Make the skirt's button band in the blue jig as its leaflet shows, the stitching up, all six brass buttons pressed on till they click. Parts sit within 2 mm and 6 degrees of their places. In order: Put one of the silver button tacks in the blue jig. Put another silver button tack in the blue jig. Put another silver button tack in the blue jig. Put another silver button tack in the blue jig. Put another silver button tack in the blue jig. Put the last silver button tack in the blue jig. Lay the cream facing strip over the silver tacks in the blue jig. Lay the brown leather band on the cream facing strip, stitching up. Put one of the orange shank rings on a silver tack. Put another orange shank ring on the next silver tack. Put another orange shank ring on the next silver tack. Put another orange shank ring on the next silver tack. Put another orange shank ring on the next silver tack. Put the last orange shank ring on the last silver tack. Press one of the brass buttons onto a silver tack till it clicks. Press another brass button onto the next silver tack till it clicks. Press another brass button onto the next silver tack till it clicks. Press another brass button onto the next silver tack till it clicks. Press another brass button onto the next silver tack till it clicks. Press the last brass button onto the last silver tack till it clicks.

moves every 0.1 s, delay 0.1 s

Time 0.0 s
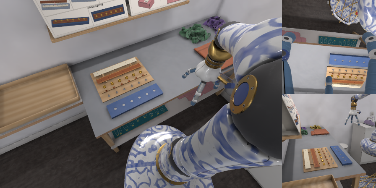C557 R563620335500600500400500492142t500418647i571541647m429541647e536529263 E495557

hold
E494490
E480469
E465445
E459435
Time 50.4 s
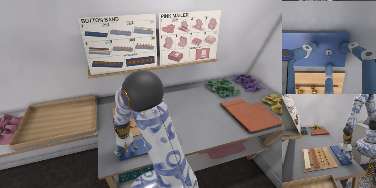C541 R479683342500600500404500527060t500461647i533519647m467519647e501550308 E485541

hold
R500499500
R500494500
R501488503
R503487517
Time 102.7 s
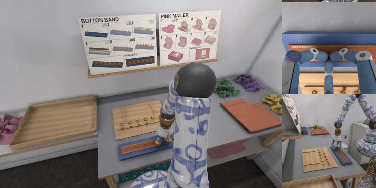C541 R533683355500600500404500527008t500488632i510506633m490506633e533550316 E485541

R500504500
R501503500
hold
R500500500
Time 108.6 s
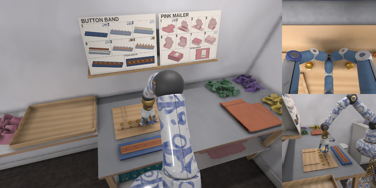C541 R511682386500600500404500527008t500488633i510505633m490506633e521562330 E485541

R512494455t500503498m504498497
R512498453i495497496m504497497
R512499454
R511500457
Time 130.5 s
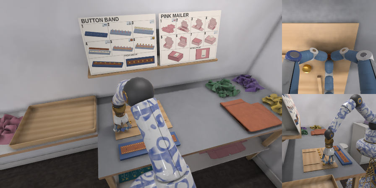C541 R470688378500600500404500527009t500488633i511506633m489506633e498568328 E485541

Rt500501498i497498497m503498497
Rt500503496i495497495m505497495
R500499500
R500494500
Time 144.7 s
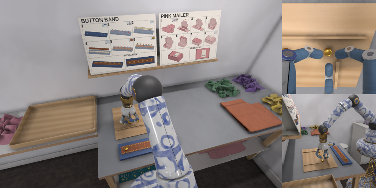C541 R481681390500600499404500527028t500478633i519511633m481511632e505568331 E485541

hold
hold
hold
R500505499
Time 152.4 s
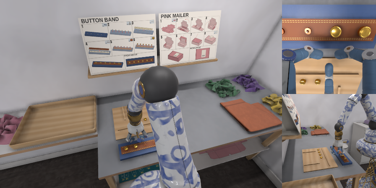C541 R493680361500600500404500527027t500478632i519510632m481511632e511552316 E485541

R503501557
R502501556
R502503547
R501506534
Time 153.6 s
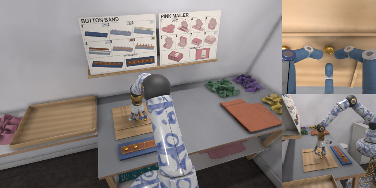C541 R494683395500600500404500527027t500478632i519510632m481511632e512569334 E485541

R500511499
R500508499
R500506500
hold
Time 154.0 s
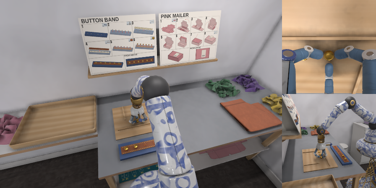C541 R494687394500600500404500527027t500478632i519510632m481511632e512572336 E485541

hold
hold
Rt500505500i496498500m504497500
hold
Ri496498500
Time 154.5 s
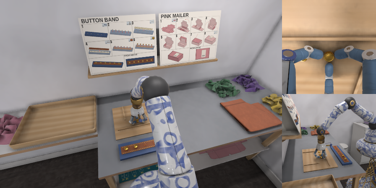C541 R494689395500600500404500527026t500479632i518510632m482511632e511572336 E485541

Rt500504500i496498500m504498500
Ri496498500m504498500
Rt500503500i496498500m504498500
Rt500500499i499499499m501499499
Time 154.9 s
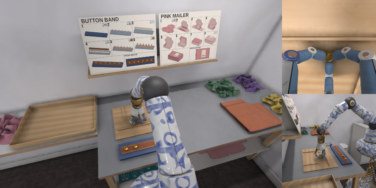C541 R494688395500600500404500527016t500484633i514508633m486508633e511572336 E485541

Rt500502498i496498497m504498497
R500498500i495497496m505497496
R500494500i496498497m504498497
R502485495
R504475485
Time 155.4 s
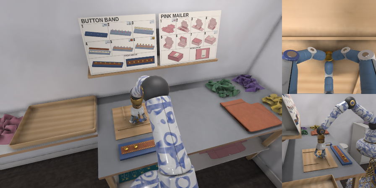C541 R494687395500600500404500527015t500484632i513507633m487507633e512572335 E485541

R507475471
R511485456
R514494447
R514498444
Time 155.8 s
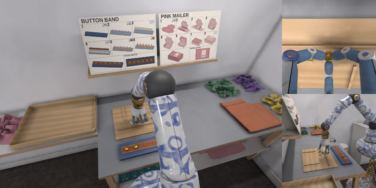C541 R497679383500600501404499527015t500484632i513507632m487507632e514560327 E485541

R513499445
R513500445
R512499453
R509500465
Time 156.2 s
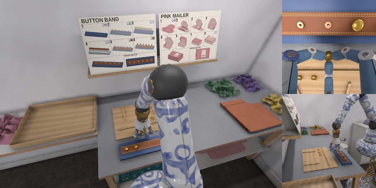C541 R503679360500600501404499527015t500484632i513507632m487507632e517550315 E485541

R505500479
R502500491
hold
hold
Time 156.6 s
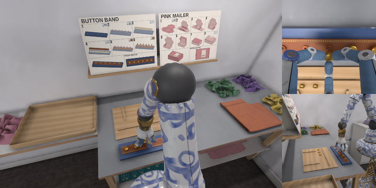C541 R505679350500600501404500527015t500484632i513507632m487507632e518546310 E485541

hold
R501503498
R502506496
R502506497
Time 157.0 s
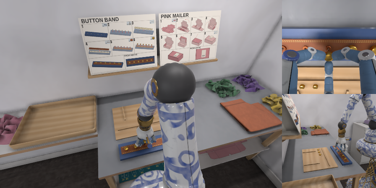C541 R505679350500600500404500527015t500484632i513507632m487507632e518547310 E485541

R501505499
R500505500
R500505500
R500505499
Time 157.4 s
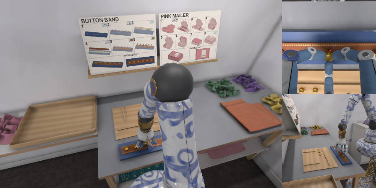C541 R506682349500600500404500527015t500484632i513507632m487507632e518548312 E485541

R500506499
R500506500
R500507500
R500509500
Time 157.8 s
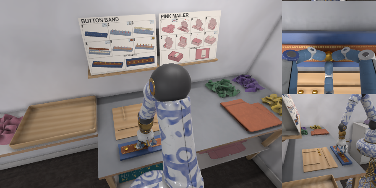C541 R506684349500600500404500527015t500484632i513507632m487507632e517549314 E485541

R500510500
hold
hold
R500504500
R500500500
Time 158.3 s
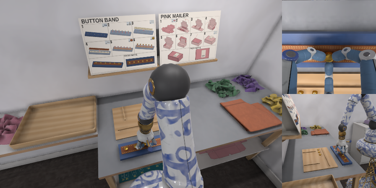C541 R506684349500600501404500527016t500484630i514508630m486508630e517549314 E485541

R500500500
hold
hold
R500501500t500501499i498499499m502499499
Rt500500499i499500500m501500500
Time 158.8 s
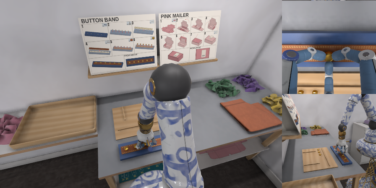C541 R506684349500600500404500527015t500484632i513508631m487508632e517549314 E485541

Rt500499500i501501500m499501500
Rt500498500i502501500m498501500
Rt500497500i503502500m497502500
Rt500496500i503502500m497502500
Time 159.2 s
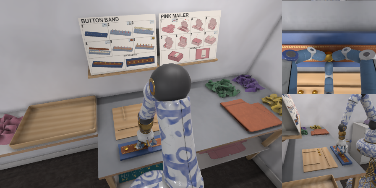C541 R506684349500600500404500527017t500483631i514508631m486508631e517549314 E485541

Rt500495501i503502500m497502500
Rt500497501
Ri502501501m498501501
hold
R500498500i501501501m499501501
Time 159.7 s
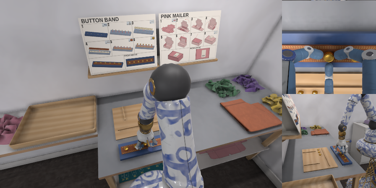C541 R506684349500600500404500527026t500478632i518510631m482510632e517549314 E485541

R500494500
R500491509
R501491526
R502494542
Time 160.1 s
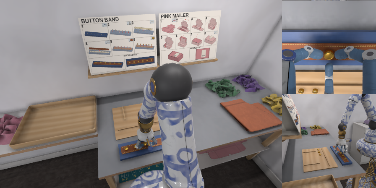C541 R506682350500600500404500527027t500478632i518511632m482511632e518548313 E485541

R502497552e499516522
R502499557
R502500558
R503501558
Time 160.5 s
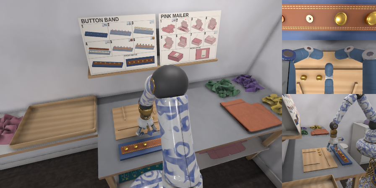C541 R506680370500600500404500527027t500478632i518511632m481511632e518554321 E485541

R502502556
R501503547
R501505534
R501505520
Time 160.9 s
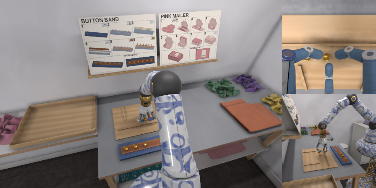C541 R507681393500600499404500527027t500478632i518511632m481511632e519566332 E485541

R501503508
R500501502
hold
hold
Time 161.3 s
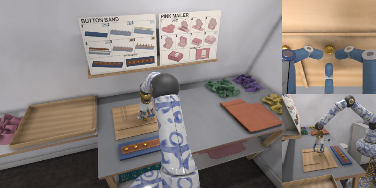C541 R508682398500600500404500527027t500478632i518511632m481511632e519569335 E485541

R500506499
R500512499
R500513499
R500511499
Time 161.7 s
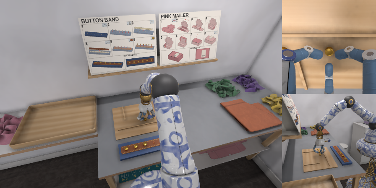C541 R508684398500600500404500527027t500478632i518511632m481511632e519571336 E485541

R500509499
R500506500
hold
hold
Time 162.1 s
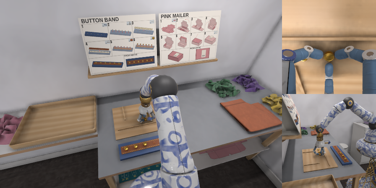C541 R508688398500600500404500527027t500478632i518511632m481511632e519573337 E485541

R500500500
hold
Rt500503500i498499500m502499500
Rt500505500i496498500m504497500
hold
Rt500504500i496497500m504497500
Rt500503500i496497500m504498500
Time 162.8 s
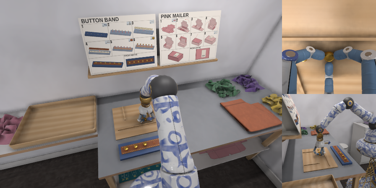C541 R508689398500600500404500527020t500482632i516509632m484509633e519573338 E485541

Rt500503500i496497500m504498500
Rt500499500i499500499m501500499
Rt500501498i497498497m504498497
R500500500t500502498i496498496m505498496
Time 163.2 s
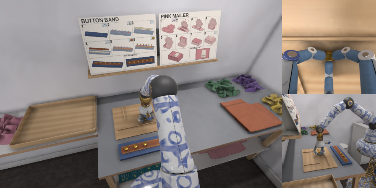C541 R508689398500600500404500527016t500484632i513508632m487507632e519573338 E485541

R500496500t500503498i495497497
R500490499
R502479491
R505472479
R510479463
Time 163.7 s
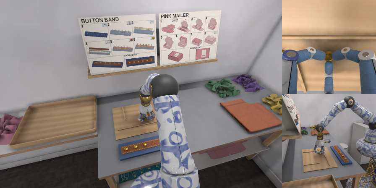C541 R508684396500600500404500527015t500484632i513508632m487507632e519569335 E485541

R513490451
R514497445
R513498444
R513499445
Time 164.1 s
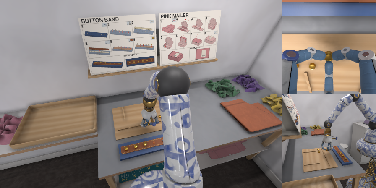C541 R513679378500600501404499527015t500484632i513508632m487507632e522556324 E485541

R513500448
R510500459
R507500471
R504500485
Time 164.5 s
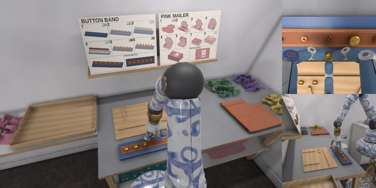C541 R517679359500600501404500527015t500484632i513508632m487507632e525548313 E485541

hold
hold
R500500500499500500500
hold
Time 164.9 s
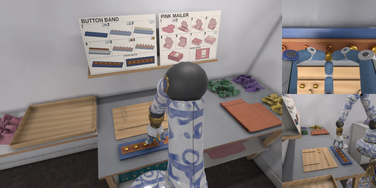C541 R519679354500600501404500527015t500484632i513508632m487507632e525547311 E485541

hold
R501503498
R502506495m504497498
R501507496
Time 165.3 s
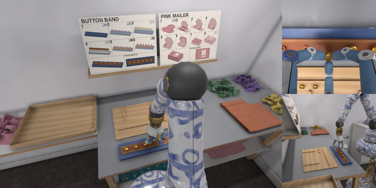C541 R519679353500600500404500527015t500484632i513508632m487507632e525547312 E485541

R500505499
R500505500
R500504500
R500505500
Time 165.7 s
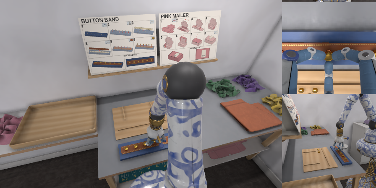C541 R519682352500600500404500527015t500483632i513508632m487507633e525548314 E485541

R500506500
R500507500
R500507499
R500509500
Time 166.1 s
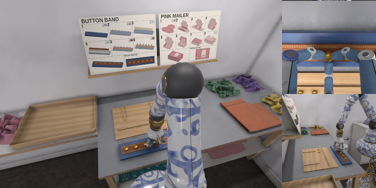C541 R519684353500600500404500527015t500483632i513507632m487507632e525549315 E485541

R500510499
hold
hold
R500504500
R500500500
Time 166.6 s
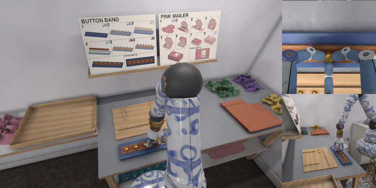C541 R519684353500600500404500527016t500483630i513508630m486507630e525549316 E485541

R500500500
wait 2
Rt500502500i498499499m503499499
Rt500500499i499500500m501500500
Rt500499500i501501500m499500500
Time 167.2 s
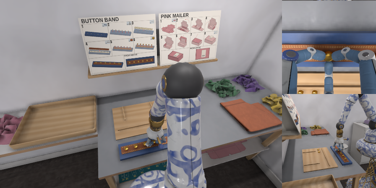C541 R519684352500600500404500527015t500483632i513507632m487507632e525549315 E485541

Rt500498500i502501500m498501500
Rt500497500i503502500m497502500
Rt500496500i504502500m497502500
Rt500496500i504502500m496502500
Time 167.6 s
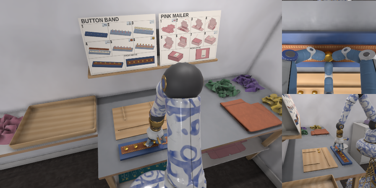C541 R519684352500600500404500527018t500482631i514508632m485508632e525549315 E485541

Rt500498501i503502501m497502501
Rt500499501
hold
R500498500m499501500
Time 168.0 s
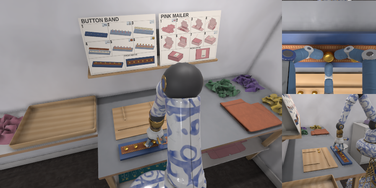C541 R519684352500600500404500527026t500478632i518510632m482510632e525549316 E485541

R500494500
R501491509
R501491525
R502493542
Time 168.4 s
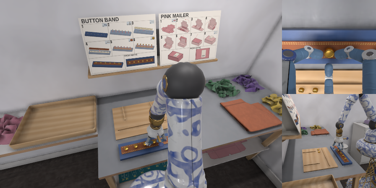C541 R519681355500600500404500527027t500478632i518511632m481511632e525548315 E485541

R502497552
R502500556e498521526
R502501558
R502501558
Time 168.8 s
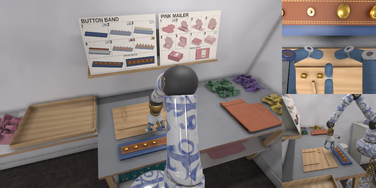C541 R520680377500600499404500527027t500478632i518511632m481511632e526555323 E485541

R503502556
R502503547
R501505535
R500505521
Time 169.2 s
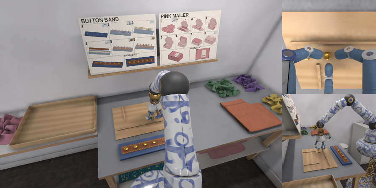C541 R521681398500600499404500527027t500478632i518511632m481511632e526567334 E485541

R500503508
hold
hold
R500500500
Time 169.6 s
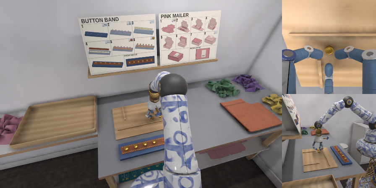C541 R521682401500600500404500527027t500478632i518511632m481511632e526571337 E485541

R500503500
R500509500
R500513499
R500513500
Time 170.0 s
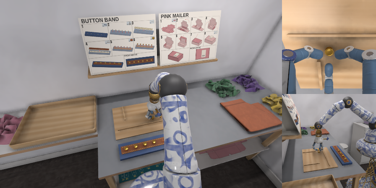C541 R521684401500600500404500527027t500478632i518511632m481511632e526571337 E485541

R500510500
R500507500
R500504500
hold
